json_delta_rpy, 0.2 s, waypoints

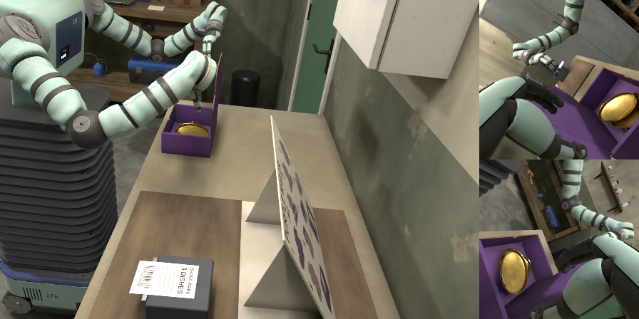R 511 -138 201, 17 32 -93, -39 89 24, 57, tips 13 4 104, 17 73 105, 4 73 105. L 519 165 223, 14 -35 -93, 11 93 -34, 54, tips 13 -7 105, 17 -73 106, 3 -73 105. Base. Camera 632 -1162 657, 2 85 -53, 99 4 10

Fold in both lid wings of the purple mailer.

{"right": {"position": {"x": 32.0, "y": -9.9, "z": 33.4}, "rotation": {"roll": 1.6, "pitch": -4.1, "yaw": 11.0}, "grip": 0.63, "thumb": {"thumb_x": 0.0, "thumb_y": 3.0, "thumb_z": 0.0}, "index": {"index_x": 0.0, "index_y": -1.0, "index_z": 0.0}, "middle": {"middle_x": -1.0, "middle_y": 0.0, "middle_z": 0.0}}, "left": {"position": {"x": 19.2, "y": -5.1, "z": 10.2}, "rotation": {"roll": 1.9, "pitch": -6.7, "yaw": -15.6}, "thumb": {"thumb_x": 0.1, "thumb_y": 0.4, "thumb_z": 0.0}, "index": {"index_x": 0.0, "index_y": -0.2, "index_z": 0.0}, "middle": {"middle_x": 0.1, "middle_y": -0.4, "middle_z": 0.0}}}
